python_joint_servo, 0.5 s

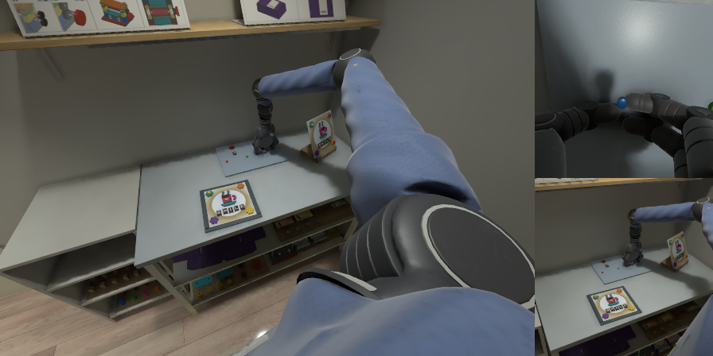R joints 100 54 -124 67 -68 15 34, 834 -676 813, -1 1 -100, 33 94 0, 5, tips 0 -17 159, 15 12 160, -15 9 159. Torso joints 674. Camera 119 -63 1495, 54 -48 -69, -66 -75 0
arm.servo_j([1.744, 0.940, -2.170, 1.170, -1.184, 0.268, 0.590])
arm.gripper.move(0.005)
arm.move_thumb(0.000, -0.017, 0.159)
arm.move_index(0.015, 0.012, 0.160)
arm.move_middle(-0.015, 0.009, 0.159)
torso.move(0.674)

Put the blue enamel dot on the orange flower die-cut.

arm.servo_j([1.751, 0.943, -2.168, 1.175, -1.191, 0.267, 0.590])
arm.gripper.move(0.002)
arm.move_thumb(0.000, -0.015, 0.157)
arm.move_index(0.015, 0.009, 0.159)
